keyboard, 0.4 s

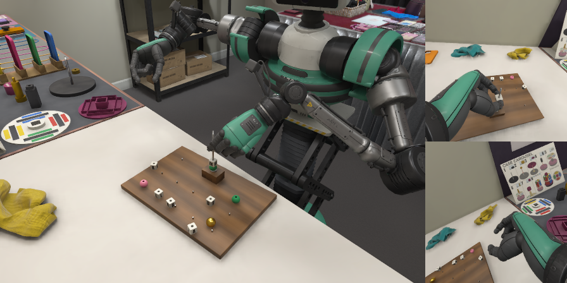R -181 341 798, 5 57 -82, -100 -1 -7, 18, tips 15 24 124, 15 70 125, 7 43 75, -10 40 66, -21 39 60. L 4 437 614, -54 76 36, 57 1 82, 5, tips 15 -31 124, 16 -58 126, 7 -45 62, -10 -43 56, -22 -42 51. Camera 557, 0 57 82, 100 0 0

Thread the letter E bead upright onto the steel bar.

L> a1 f25 s1 x5 thumb -1 8 2 index -2 -7 3
